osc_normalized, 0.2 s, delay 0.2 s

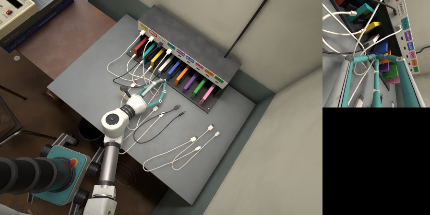R 555 -407 49, 90 -37 -25, -18 -82 55, 1, tips 0 -8 199, 3 2 198, -7 5 200. Base. Camera 180 -464 841, 32 3 -95, 33 -94 8

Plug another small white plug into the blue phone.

[0.013, -0.004, -0.002, 0.000, 0.000, 0.000, 1.00, 0.000, 0.000, 0.000, 0.000, 0.000, 0.000, 0.000, 0.000, 0.000, 0.000, 0.000, 0.000]
